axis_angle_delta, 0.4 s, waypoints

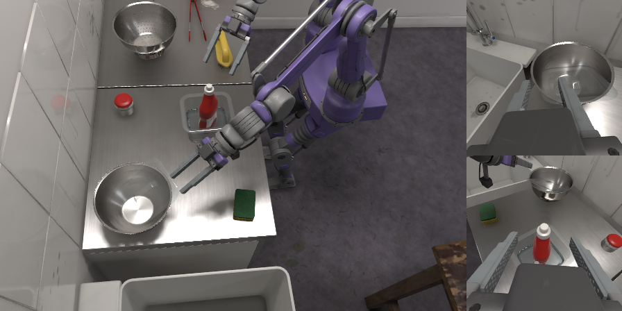R 421 226 267, 47 67 -58, 82 -57 0, 80. L 553 575 198, 76 40 -51, 47 -88 0, 42. Camera 530 1030 1129, -12 -49 -86, -99 10 8

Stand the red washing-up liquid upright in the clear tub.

right position: -1.3 -1.8 2.5; rotation: 0.91 -0.37 -0.17 0.2
left position: 0.0 0.0 0.0; rotation: -0.53 0.81 0.24 0.2
